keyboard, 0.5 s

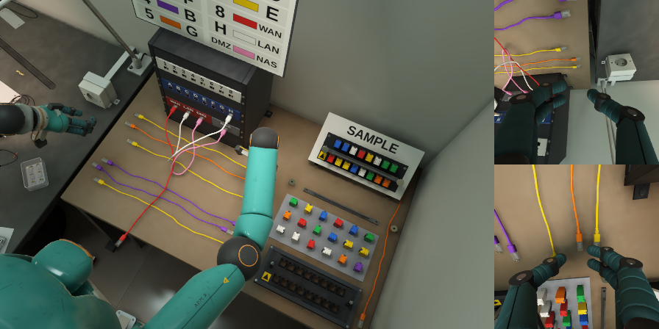R 72 1107 481, 1 100 0, 49 0 87, 31, tips 0 -24 145, 12 24 147, -12 24 147. L -419 973 602, 38 77 51, -79 -1 61, 31, tips 0 24 145, 12 -23 146, -12 -23 146. Base. Camera 1171, 3 90 43, 100 -3 0

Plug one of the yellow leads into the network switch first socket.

R> x1 L> x1 B 32 0 0.0
